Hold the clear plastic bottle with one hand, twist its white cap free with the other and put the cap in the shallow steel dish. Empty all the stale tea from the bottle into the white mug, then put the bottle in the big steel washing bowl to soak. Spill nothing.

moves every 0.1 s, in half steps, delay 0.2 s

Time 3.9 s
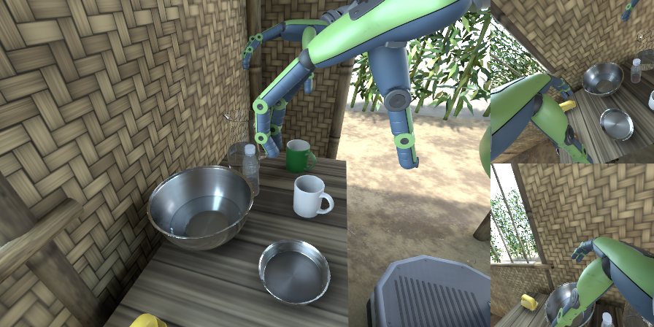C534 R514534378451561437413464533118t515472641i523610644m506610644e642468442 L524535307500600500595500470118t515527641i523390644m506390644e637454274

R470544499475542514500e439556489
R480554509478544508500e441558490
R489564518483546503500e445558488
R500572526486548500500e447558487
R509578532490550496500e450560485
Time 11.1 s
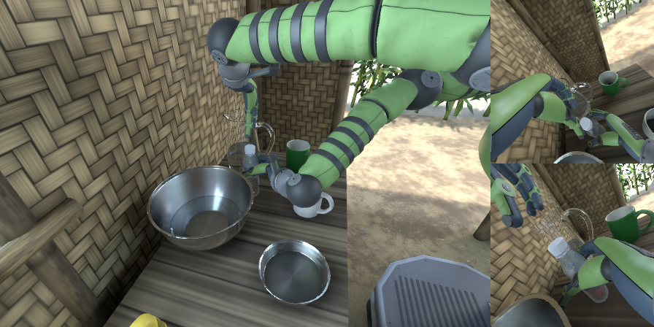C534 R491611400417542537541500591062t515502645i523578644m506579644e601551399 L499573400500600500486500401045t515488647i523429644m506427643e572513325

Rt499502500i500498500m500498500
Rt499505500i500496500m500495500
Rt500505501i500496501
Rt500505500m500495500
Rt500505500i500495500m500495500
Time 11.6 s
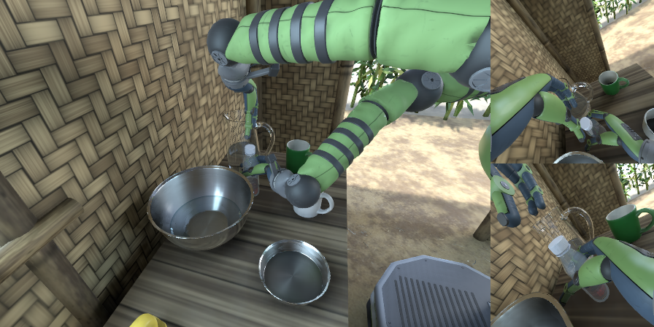C534 R491611400417542537541500591050t515509646i523574644m506574643e602552398 L499573400500600500486500401050t515491646i523427644m506427644e572513325

Rt500504500i500495500m500495500
Rt500505500i500495500m500495500
Rt500499500i501500500m500495500
Ri500501500m500495500
Rm500495500
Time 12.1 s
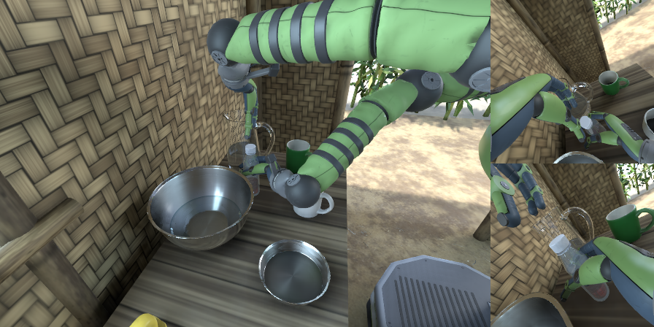C534 R491611400417542537541500591037t515515646i523568644m506567643e602552398 L499573400500600500486500401050t515491646i523427644m506427644e572513325

Rm500495500
Rm500495500
Rm500495500
Rt500502500i500498499m501500500
Rt500510501i500494498m500499499
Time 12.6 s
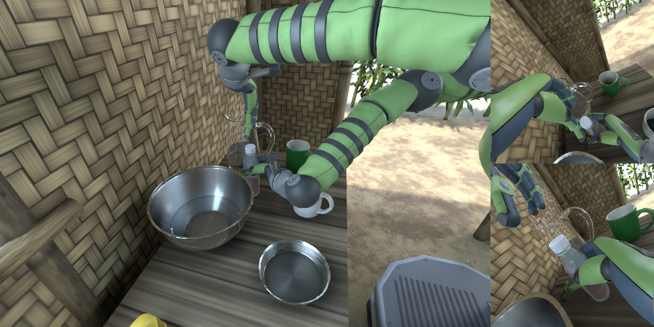C534 R491611400417542537541500591037t515513646i523569644m506560644e602552398 L499573400500600500486500401050t515491646i523427644m506427644e572513325

Rt501518501i499489497m500496498
Rt501521501i499488497m499493497
hold
Rt501516499i499488497m500491497
hold
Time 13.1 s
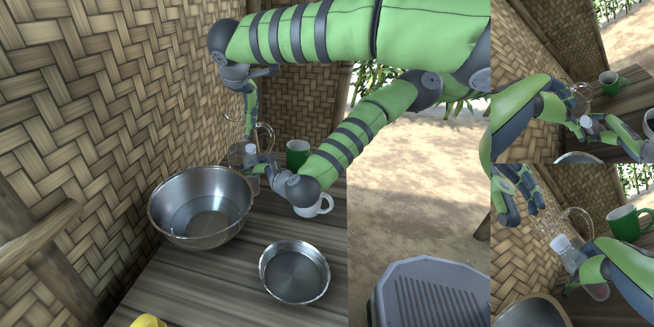C534 R491611400417542537541500591024t515523648i523564642m506558643e602552398 L499573400500600500486500401050t515491646i523427644m506427644e572513325

hold
hold
L506514503498500500500t500497500i500503500m500503500
L505534505496500501500t500495501i500503499m500502499
L507560509494500501500t500498500i500502500m500502500
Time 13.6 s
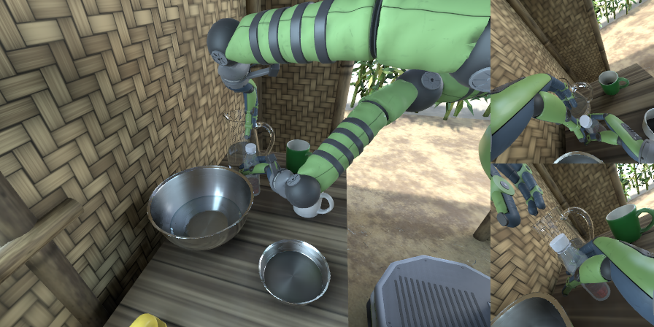C534 R491611400417542537541500591021t515523647i523562642m506556642e602552398 L499573400500600500486500401050t515491646i523427644m506427644e572513325

L505572509492498501500
Rt501514500i499492499m499494498 L505564505
L504544503
L504518501
Ri499490497m500494498 L504506501
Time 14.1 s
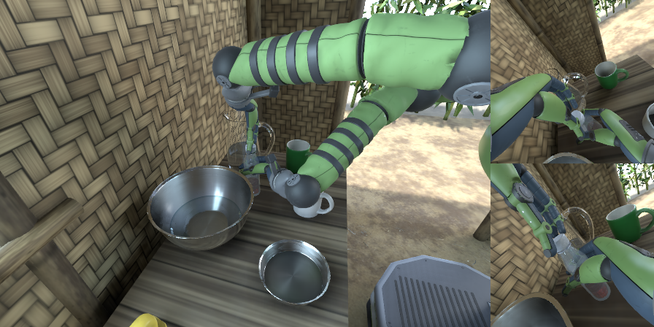C534 R491611400417542537541500591020t515524648i523562642m506556643e602552398 L499587401500600495487495401045t515489646i523429644m506429644e571518327

hold
hold
Lt500497500i500503500m500503500
L502498498i500502499m500501499
Ri499492499 Lt500486502i499509498m500505499
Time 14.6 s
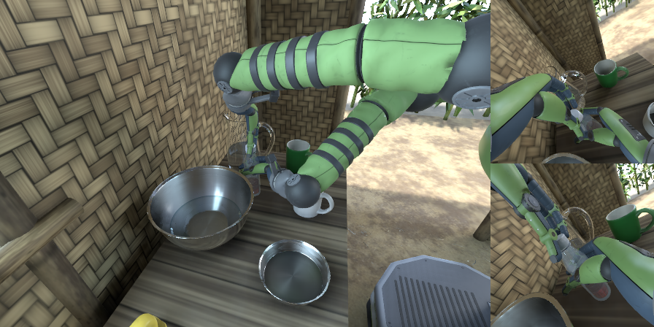C534 R491611400417542537541500591019t515525648i523562642m506556643e602552398 L499589401500600495487495401044t515488646i523429644m506429644e571519327

Lt500496500i500504500m500504500
Lt500496500i500503501
Lt500504499i500497501m500504501
Lm500505500
Lt500497500i500503499m500501499
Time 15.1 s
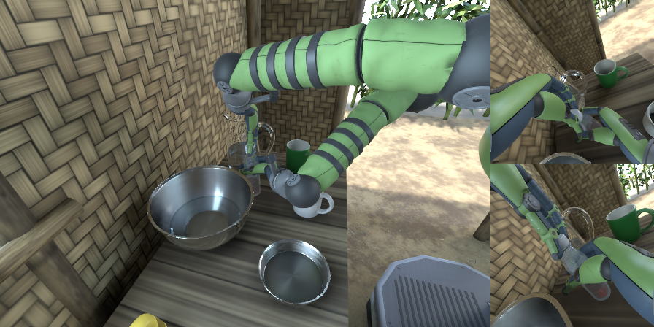C534 R491611400417542537541500591019t515525648i523562643m506556643e602552398 L499589401500600495487495401032t515481647i523435644m506434644e571519327

Lt500485501i499511497m500503498
Lt501482501i499512497m500503498
Lt501483500i499510497m500506498
Lt501482499i499512496m500507497
Lt501479499i498515495m500509497
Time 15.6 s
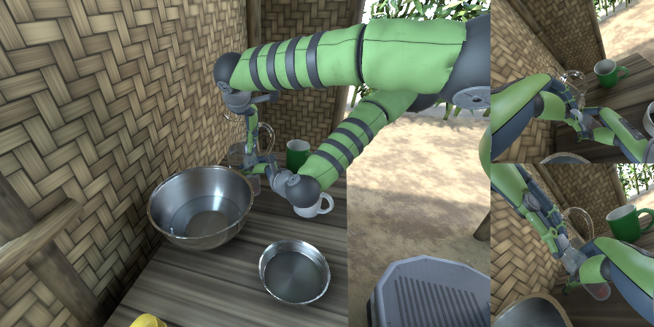C534 R491611400417542537541500591019t515525648i523562643m506556643e602552398 L499589401500600495487495401027t515478647i523436643m506436643e571519327

Rt501512499m500495499
hold
L504498501500498502500
L504498501500486502500
L504498501500470502500
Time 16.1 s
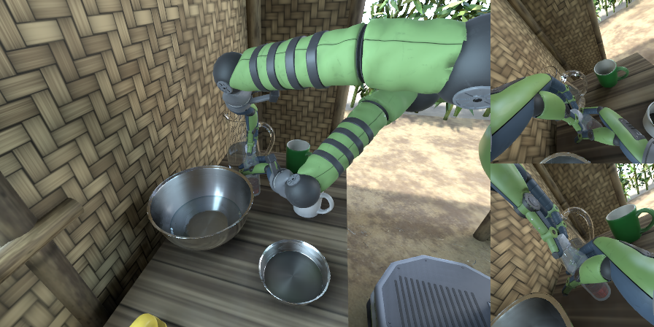C534 R491611400417542537541500591020t515524648i523562643m506556643e602552398 L499589401500600495487495401026t515477647i523436643m506436644e571519327

L504498499500454502500
L504498501500444502500
R504498501 L506498501499434504500t505476499i498516495m500510496
L506500503499426504500t507472498i497517493m500512495
L506500503499418506500t508468497i497518493m499513494
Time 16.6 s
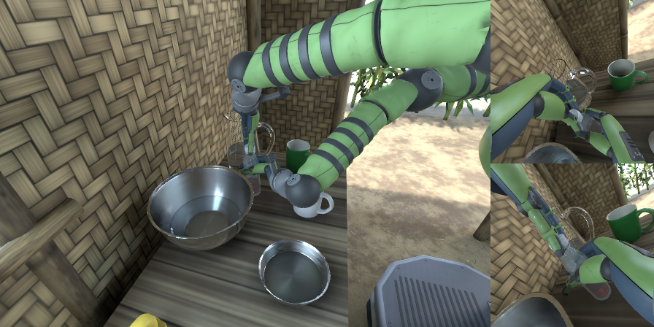C534 R491611400417542536540500592020t514525648i523562643m506557643e602552398 L500589401500600495518495402026t511477647i523438643m506435644e573509322

L504500501501410506500m499514494
L504500501501408506500t509469497
L504500501499410506500
L502502502499412506500
L502500502497410506500
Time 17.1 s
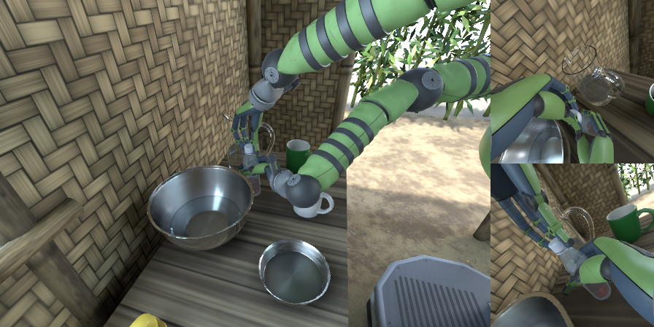C534 R491611400417542536540500592020t514524648i523562643m506556643e602552398 L501589402500600496576497435025t515476647i523438643m506435644e586491333

L502500502497406506500
L502500502497402506500
L501498504497402506500
Rt503513499i499493498 L501498504497402506500t501470498
L503498505497402506500
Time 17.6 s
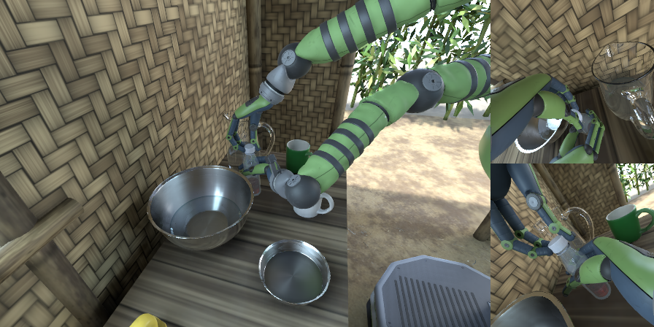C534 R491611400417542537540500591020t514524648i523562643m506557643e602552397 L500589402500600497600500505024t517476647i523438643m506435644e607494366

L502498502499406506500
L502500500499414506500
L502500498497430504500
Rt504514500m499495498 L504500499498450502500t501482499i498512496m500508497
L504498499500472500500t500497500i500502500m500501500
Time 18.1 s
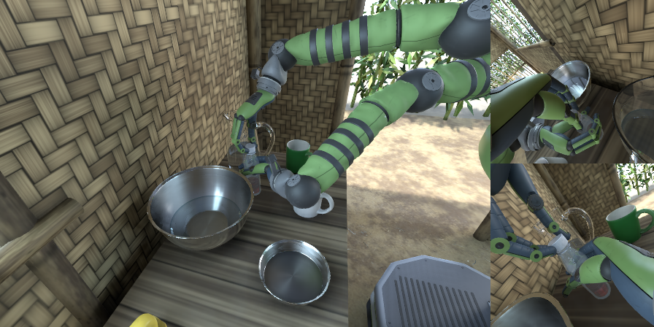C534 R491611400417542537541500591022t514523647i523562643m506557644e602552398 L500588403499600496570504571024t516475648i523438643m506435644e606517379

L505498497t500501500i500499500m500499500
Lt500501500i500499500m500498500
Lt500501500i500498499m500498499
Lt500501500i500498499m500497499
Lt500509500i500492500m500493500
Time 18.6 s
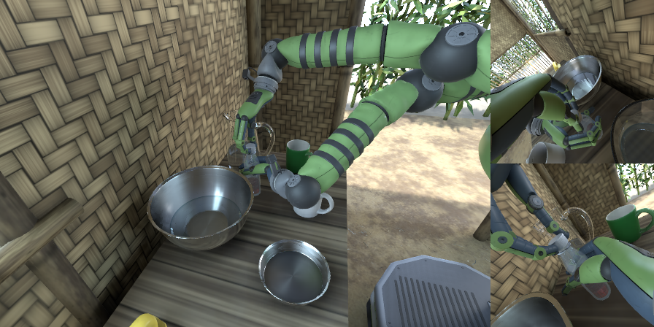C534 R491611400417542537541500591020t515524648i523562643m506557643e602552398 L500588403499600496557504582029t516479648i523436644m505434644e598527376

Lt499512498m500495500
Lt498512498i500495500
Lt499506498i500499500
Lt499501500
Lt500498500
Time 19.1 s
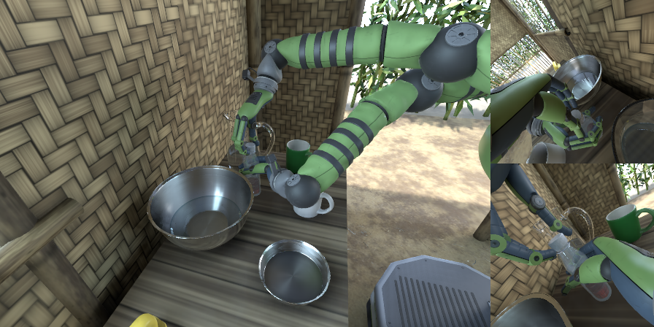C534 R491611400417542537541500591020t516524648i523563643m506556643e602552398 L500589403499600495557504582049t515492646i523428644m506427644e598527375

Rt500512499i499492499m500496499 L504498501500508500500
L504498499500526500500t500499500
L504498499498548498500
L505496497498568498500
L505498495499582496500
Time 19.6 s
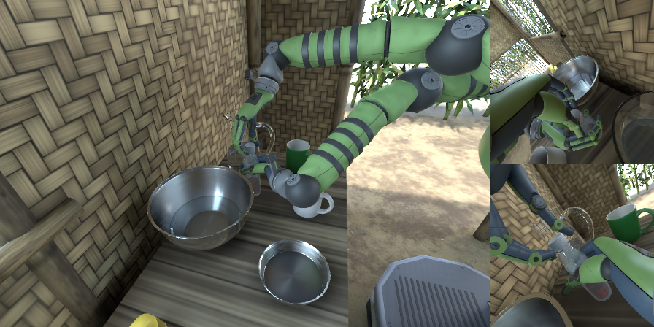C534 R491611400417542537541500591021t516524647i523563643m506557644e602552398 L500589403499600495565504576047t515490646i523428644m506427644e601524377

L505498495501596496500
L505498495501608496500
L503498494501612496500
L503498496501608496500
L501496496501600496500
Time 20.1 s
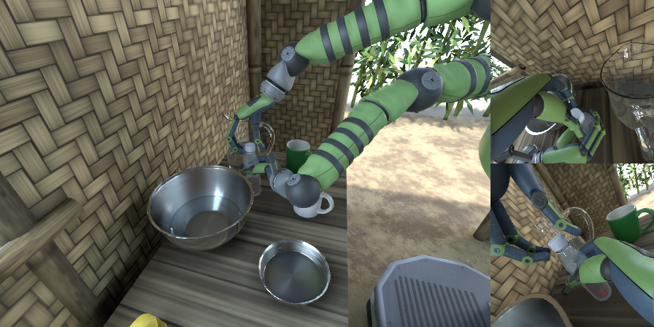C534 R491611400417542537541500591021t515524647i523564643m506557644e602552398 L501589402500600495599501512048t515490646i523428644m506427644e610501374

L498494498501592496500
L498492498501588496500
L496494497501588494500
L494492497503588494500
L493492495503590494500e414578400
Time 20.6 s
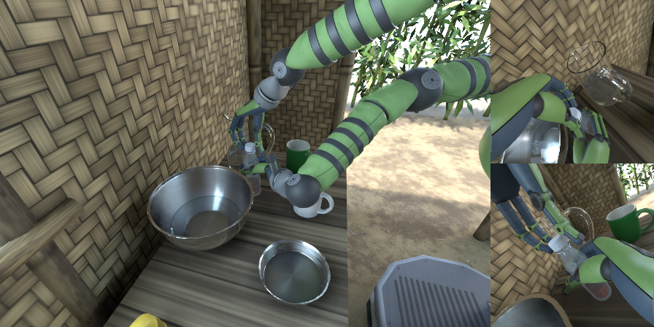C534 R491611400417542537541500591021t515524647i523564643m506557644e602552398 L501589402499600493578497438048t515490646i523428644m506427644e593489343

L495494495501596494500
L495496495501602492500t500499500i500501500m501501500
L497498493501592492500t500498500m501500500
L497500493501570494500t500491501i499505499m500503499
L501500496501542496500t500499500i500502500m500503500
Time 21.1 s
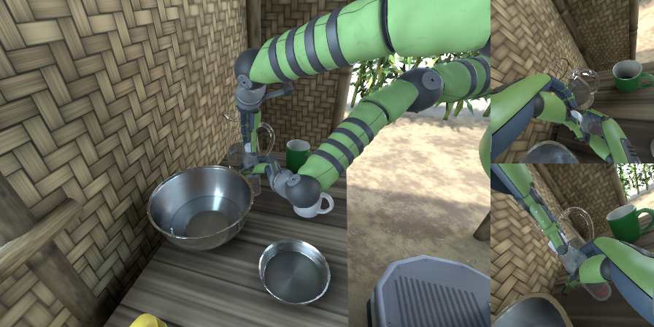C534 R491611400417542537541500591021t515524647i523564643m506557644e602552398 L500588402498600494513495401047t515490646i523429644m506428643e575505323

L503500496500520498500m500502500
hold
hold
hold
hold
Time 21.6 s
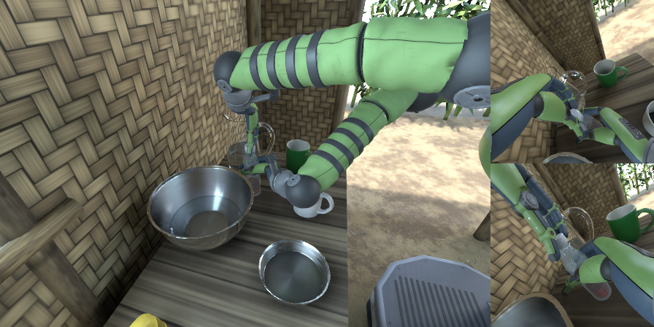C534 R491611400417542537541500591021t515524647i523564643m506557644e602552398 L499588401499600495486495401042t515488646i523431644m506430643e571519326

hold
hold
L504498503
hold
L504498503
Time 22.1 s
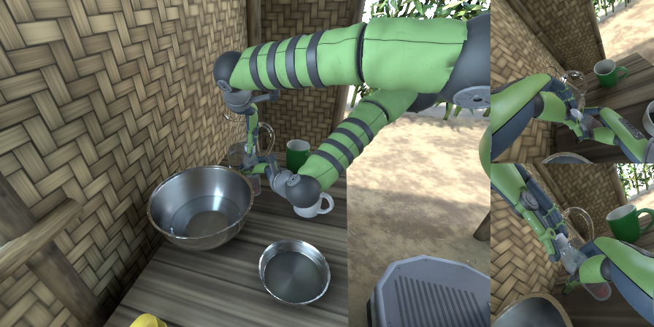C534 R491611400417542537541500591021t515524647i523564643m506557644e602552398 L499588401499600495486495401042t515488646i523431644m506430643e571519327

hold
hold
Rt500513500m500497499 L502498502t500496500i500503500m500503500
L500498502t500497500i500501500m500501500
Lt500491501i499505499m500502500
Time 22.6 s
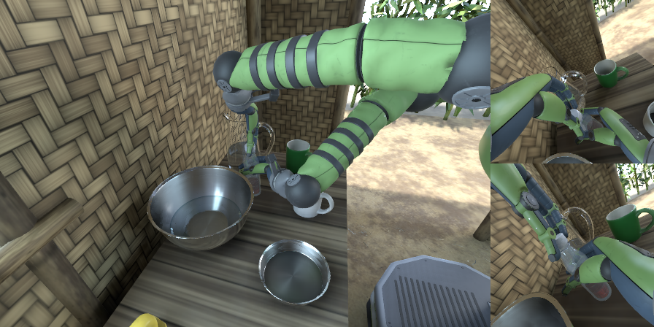C534 R491611400417542537541500591021t515524647i523564643m506557644e602552398 L499588401499600495486495401042t515488646i523431644m506430643e571519327

Lt500497500i500504500m500503500
L502498500t500495500m500504500
Lt500502500i500498501m500504501
Li500498500m500504500
L504498501m500505500
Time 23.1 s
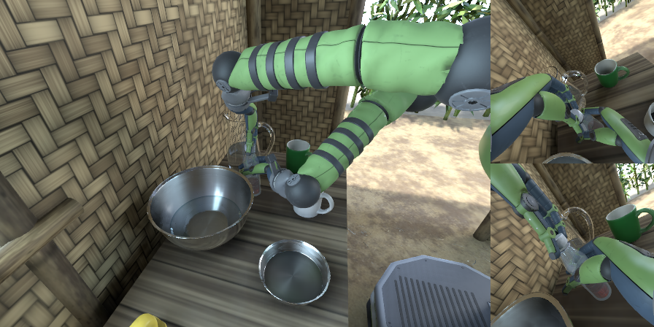C534 R491611400417542537541500591020t515526648i523563643m506557644e602552398 L499589401499600495486495401032t515482647i523435644m506435643e571520328

Lt500493500i500505499m500501499
Lt500487501i499509498m500502499
Lt500488501i499507499m500501499
L504498501500496500500t500490500i499506498m500503498
L504498501500476502500t501490500i499507498m500504498
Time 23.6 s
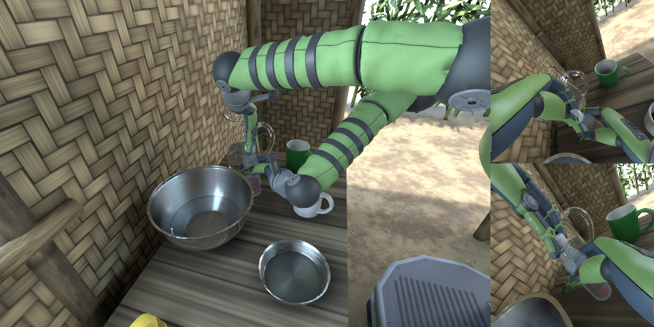C534 R491611400417542537541500591020t515526648i523563643m506557644e602552398 L499589402499600495486495401029t515480647i523436644m506437644e571520328

L504498501500452502500
L506498501499428504500
L508498501501412504500
L508498503501404506500
L508500503501402506500t501488500i499508497
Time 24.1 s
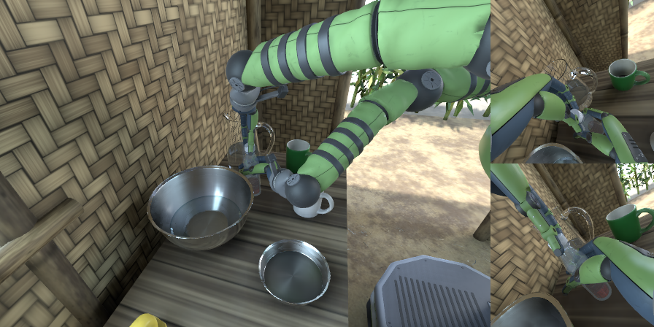C534 R491611400417542537541500591020t515526648i523563643m506557644e602552398 L499589402500600494520495402029t515480647i523436644m506437643e573510323

L506500503501406506500t502486500i499509497m500505498
L504500503501410506500t502484500i499510497
L504500503499410506500i499509497m499506498
L503500505499410506500
L503498505497406506500
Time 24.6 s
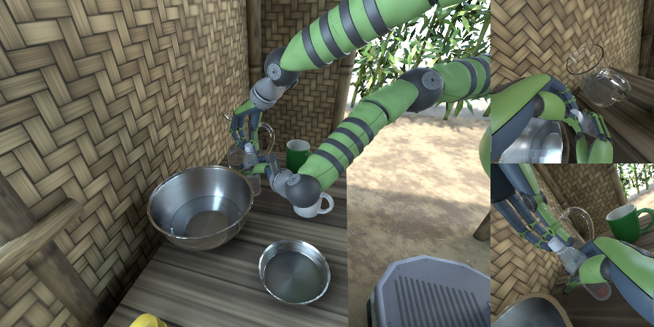C534 R491611400417542536540500591020t515526648i523563643m506557644e602552398 L500589402500600496582498443028t514480647i523437643m506437643e589490338

L501498504497404506500
L501498506497400506500
L503498507499400508500
L503498507499400508500
R504498501 L501498506497406506500
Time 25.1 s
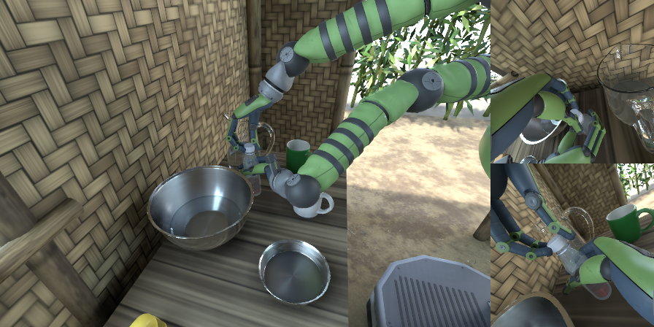C534 R491611400417542537540500591020t514525648i523563643m506557644e602552398 L500588402501600496598500517028t515479647i523437643m505437643e608497370

Rt502512499 L501498504497412504500
L502496502497428504500
L506496501500444502500
L506494501500468500500
L506492499
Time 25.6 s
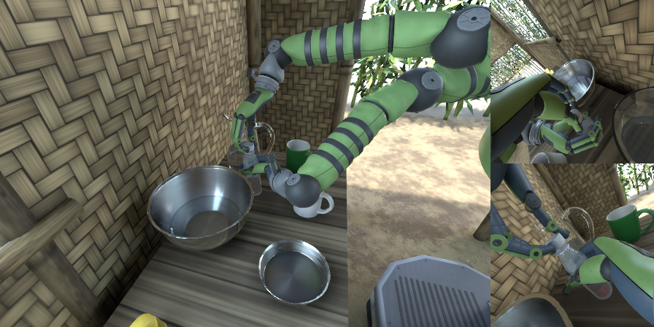C534 R491611400417542537541500591020t514525648i523563643m506557644e602552398 L499588403499600495564504576027t515479647i523437643m505437643e602521377

Lt502488500i499508497m501505498
R502498500 Lt502491500i499507498m501504498
hold
Lt501491500
Lt500490501m500504499
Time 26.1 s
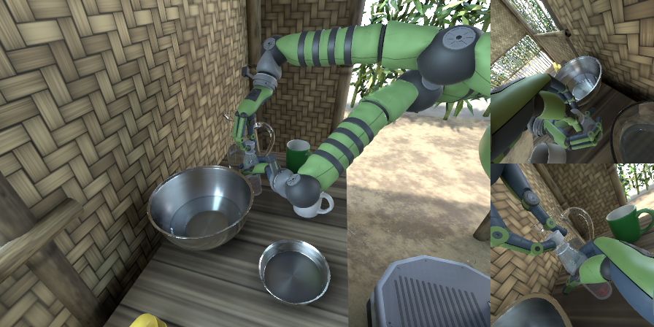C534 R491611400417542537541500591020t514525648i523563643m506557644e602552398 L499587404499600495557504582028t516479647i523436643m506437643e596528374

hold
hold
L503498496
hold
hold
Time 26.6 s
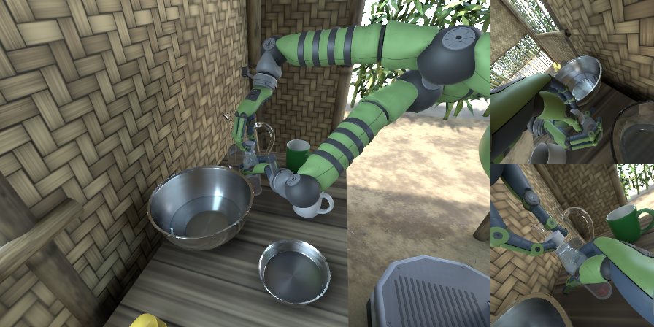C534 R491611400417542537541500591020t514525648i523563643m506557644e602552398 L499587403500600495557504582028t515479647i523436643m506436644e596528374

hold
Rt503512499 L505488497502502500500
L503478492504508501500
L498468477506518499500
L489466456506528499500
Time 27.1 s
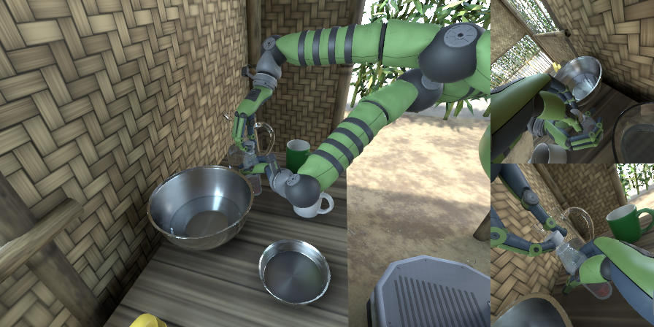C534 R491611400417542537541500591021t515525648i523563643m506557644e602552398 L499586403500600496557504582028t515479647i523436643m506436644e597527374

L482472428506542499500e539404495
L476482404504552499500
L471492385502560500500t501489500i498508498m500505498
L467496373500566500500t501487500i498509497m500506498
L467500364500570502500t501486500i498510497
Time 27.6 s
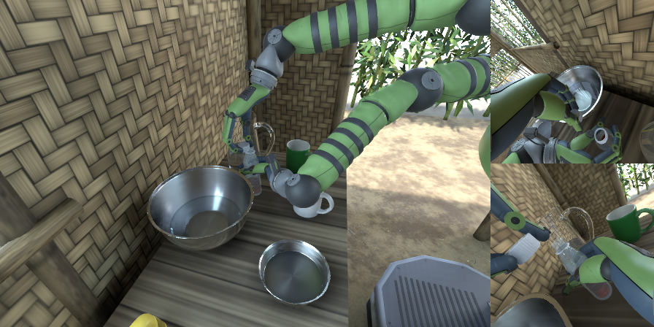C534 R491611400417542537541500591021t515524647i523563644m506557644e602552398 L495580389501600500579499561027t515478647i523437643m506436644e606507374

L467500362500572502500
L484506369502570502500
L507514379502568500500
L540528395502564500500
L573538409500562500500
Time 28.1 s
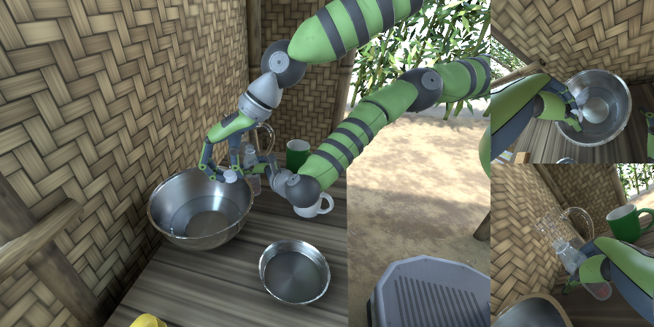C534 R491611400417542537541500591021t516524647i523563644m506557644e602552398 L489582358501600500600499509027t515478647i523437643m506437644e600484347

L590542424500556500500
L588540436500550500500
L581538445502544500500
L574540450502540500500e494512369
L569544451500538498500
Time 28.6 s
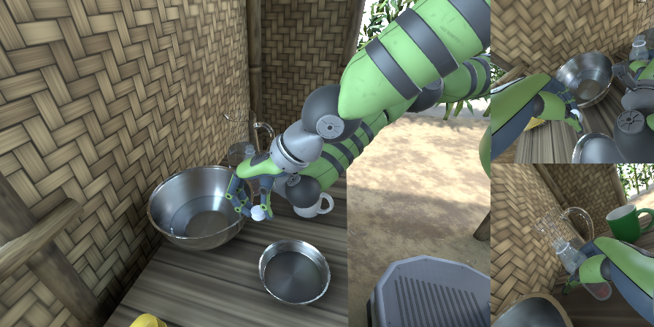C534 R491611400417542537541500591021t516524647i523563644m506557644e602552398 L506591338500600500593500463027t515478647i523437643m506437644e596472306

L567550455500538498500
L556562459500536498500t500488500i499508498m500505498
R504498501 L544574469502534498500t500486500i499509497
L527574484500526498500t500489500i499508498
Rt500513500m500498500 L513558494500516500500t500492500i499506498m500504498
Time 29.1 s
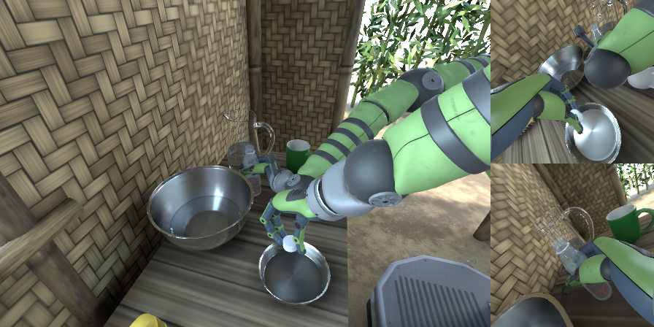C534 R491611400417542537541500591021t516524647i523563644m506557644e602552398 L520603328500600500578500437027t515478647i523437644m506437644e596477278

L504532501
hold
L502500500
hold
hold
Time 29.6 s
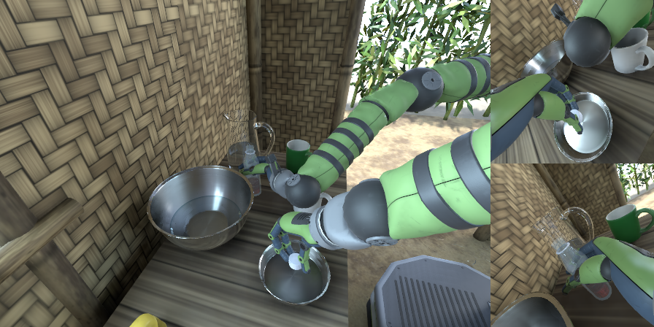C534 R491611400417542537541500591019t515526648i523563644m506558644e602552398 L522613326500600500571500430027t515479647i523437644m506436644e591487268

hold
hold
L502498502
L501498504
hold
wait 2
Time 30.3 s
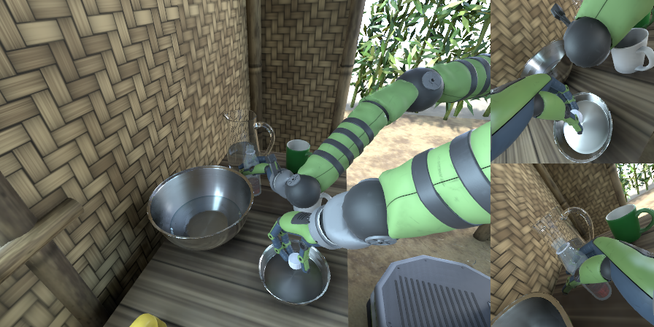C534 R491611400417542537541500591019t515526648i523563644m506558644e602552398 L522613327500600500571500430027t515479647i523437644m506436644e590487269

L502510500t501490500i499507498
L502524500t501489500
L502542500
L502548500
L504540503
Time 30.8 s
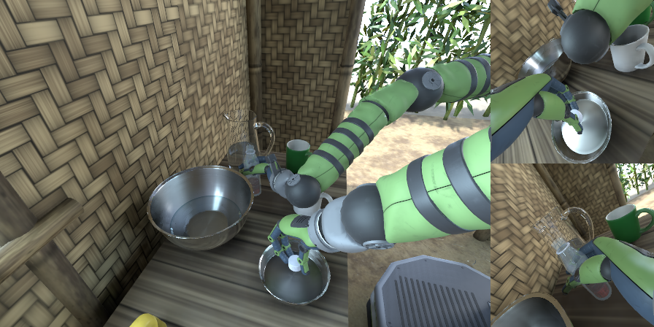C534 R491611400417542537541500591019t515526648i523563644m506558644e602552398 L522616327500600500571500430027t515478647i523437644m506436644e589489269

R504496503 L504524503t501492500i499506498m500504499
R504486503500498500500 Lt500497500i500502499m500501499
R506472503502496500500m500496499 Lt500501500i500499500m500499500
R510446502504490501500 Lt500501500i500499500m500498500
R514428502506488499500 L502494500t500502500i500498500m500498500
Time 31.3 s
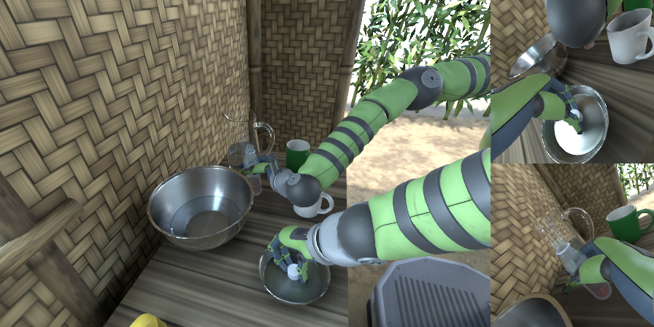C534 R491610400417542536540500592019t514526648i523563644m506558645e601551399 L522624327500600500571500430028t515479647i523436644m506436644e585494268

R513408504508484499500 L502486500t500502500i500498500m500498500
R516406503509484497500 L502472500t500507500i500494500m500495500
R518412503511480498500 L502444502t500509500i500494500m500494500
R522428504513478498500 L502414500t500508499m500496500
R526456504514470498500 L499386494
